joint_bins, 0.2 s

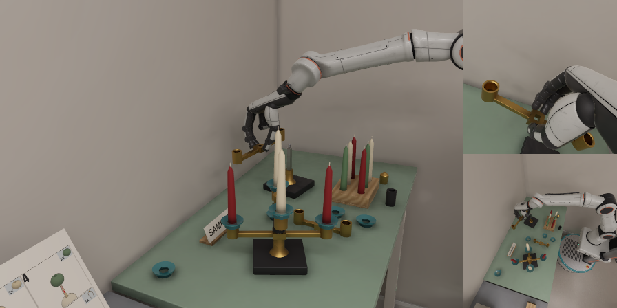R joints -14 33 71 -24 43 18, 825 188 183, 6 10 -99, 99 -9 5, 26, tips 22 43 176, 33 91 178, 9 91 178, -14 60 80, -31 60 73. Torso joints 368. Base. Camera 144 1292 627, 55 -76 -34, -82 -58 -3

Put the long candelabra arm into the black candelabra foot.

139 107 149 142 126 109 22 128 128 128 128 128 128 128 128 128 128 128 128 128 128 128 128 128 128 128
